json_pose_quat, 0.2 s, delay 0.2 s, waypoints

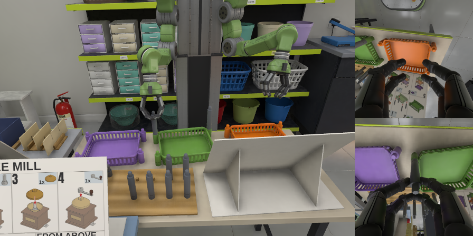R 411 -262 138, 35 0 -94, 0 100 0, 12, tips 18 -12 144, 18 16 145, -18 5 142, -18 -5 142. L 354 272 195, 30 -19 -94, 0 98 -19, 34, tips 18 25 147, 18 -25 147, -18 -25 147, -18 25 147. Base. Camera 1258 -190 613, -87 3 -50, 5 100 -3
{"right": {"position": [0.411, -0.262, 0.138], "rotation": [0.179, -0.003, 0.984, -0.001], "gripper": 0.012, "thumb": [0.018, -0.012, 0.144], "index": [0.018, 0.016, 0.145], "middle": [-0.018, 0.005, 0.142], "ring": [-0.018, -0.005, 0.142]}, "left": {"position": [0.354, 0.272, 0.195], "rotation": [0.149, -0.014, 0.984, -0.097], "gripper": 0.034, "thumb": [0.018, 0.025, 0.147], "index": [0.018, -0.025, 0.147], "middle": [-0.018, -0.025, 0.147], "ring": [-0.018, 0.025, 0.147]}, "base": [0.000, 0.000, 0.000]}

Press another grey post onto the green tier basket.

{"right": {"position": [0.411, -0.262, 0.144], "rotation": [0.178, -0.003, 0.984, 0.001], "gripper": 0.000, "thumb": [0.019, 0.014, 0.131], "index": [0.018, -0.025, 0.120], "middle": [-0.018, -0.023, 0.123], "ring": [-0.018, 0.023, 0.123]}, "left": {"position": [0.356, 0.270, 0.195], "rotation": [0.146, -0.011, 0.984, -0.097], "gripper": 0.035, "thumb": [0.018, 0.026, 0.147], "index": [0.018, -0.024, 0.146], "middle": [-0.018, -0.024, 0.146], "ring": [-0.018, 0.024, 0.146]}, "base": [0.001, -0.001, -0.001]}
